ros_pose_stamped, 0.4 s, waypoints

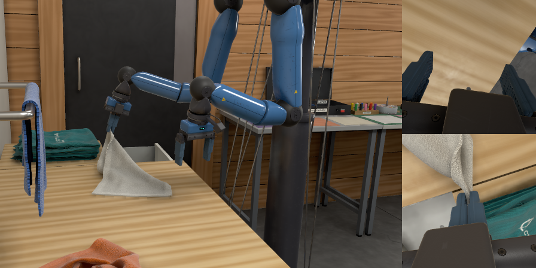R 522 -304 962, 30 -2 -96, 96 -1 30, 5. L 341 209 981, 4 -15 -99, -96 -28 0, 94. Base. Camera 777 1503 1384, -32 -92 -23, -95 32 4
right_pose: {position: {x: 0.5220, y: -0.3039, z: 0.9621}, orientation: {x: 0.704, y: 0.695, z: 0.101, w: 0.111}}
right_gripper: {position: 0.0045}
left_pose: {position: {x: 0.3415, y: 0.2086, z: 0.9813}, orientation: {x: 0.798, y: -0.598, z: 0.060, w: 0.046}}
left_gripper: {position: 0.0937}
base: {forward: 0.0000, left: 0.0000, turn_left: 0.000}

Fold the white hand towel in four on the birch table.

right_pose: {position: {x: 0.5174, y: -0.2800, z: 0.9615}, orientation: {x: 0.704, y: 0.695, z: 0.100, w: 0.109}}
right_gripper: {position: 0.0000}
left_pose: {position: {x: 0.3415, y: 0.2087, z: 0.9812}, orientation: {x: 0.798, y: -0.598, z: 0.061, w: 0.046}}
left_gripper: {position: 0.0932}
base: {forward: 0.0052, left: -0.0225, turn_left: 0.000}
